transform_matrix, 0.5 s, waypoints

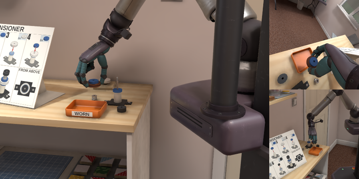R 531 252 903, 0 0 -100, -5 100 0, 41, tips 15 17 124, 24 73 125, 6 73 125, -10 41 57, -22 41 51. Base. Camera -649 593 1266, 88 -37 -30, -39 -92 0
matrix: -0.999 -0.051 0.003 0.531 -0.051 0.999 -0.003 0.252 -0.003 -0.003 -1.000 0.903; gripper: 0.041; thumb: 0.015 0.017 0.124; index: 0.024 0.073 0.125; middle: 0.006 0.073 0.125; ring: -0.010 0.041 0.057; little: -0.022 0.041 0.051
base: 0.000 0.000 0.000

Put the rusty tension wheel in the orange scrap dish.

matrix: -1.000 -0.030 0.004 0.520 -0.030 1.000 0.000 0.281 -0.004 0.000 -1.000 0.848; gripper: 0.027; thumb: 0.015 0.030 0.122; index: 0.023 0.067 0.124; middle: 0.006 0.067 0.124; ring: -0.010 0.043 0.056
